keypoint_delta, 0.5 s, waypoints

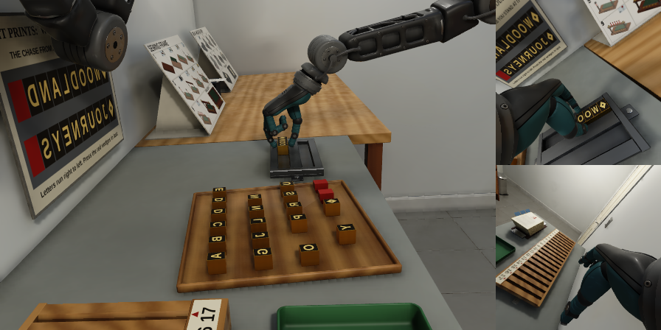R -266 -4 377, 0 100 0, -5 0 -100, 96, tips 15 -12 123, 21 106 124, 4 106 125, -13 107 122. L 57 297 930, 0 100 0, 100 0 -5, 15, tips 16 -25 124, 15 -66 126, 7 -45 63, -10 -43 56. Camera 1213, -3 35 94, 100 8 0

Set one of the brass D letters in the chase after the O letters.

R500500500 L480475457508501500491501500t500505500i500493500m499501510r500502509
